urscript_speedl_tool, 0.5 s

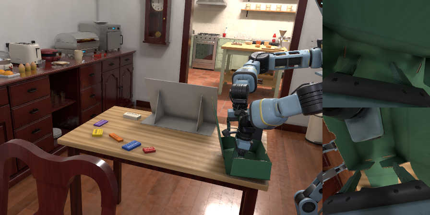R 405 522 1232, 14 99 -2, -98 14 15, 90. L 362 603 1103, -13 99 2, 14 0 99, 85. Base. Camera 619, 2 32 95, 100 -5 0

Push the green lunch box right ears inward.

speedl(in_tool([-0.001, -0.008, 0.027, -0.23, 0.00, 0.01]), a=5) # right
rq_move(46) # right
speedl(in_tool([0.000, 0.000, 0.000, 0.00, 0.00, 0.00]), a=5) # left
rq_move(58) # left
set_base([0.000, 0.000, 0.000])
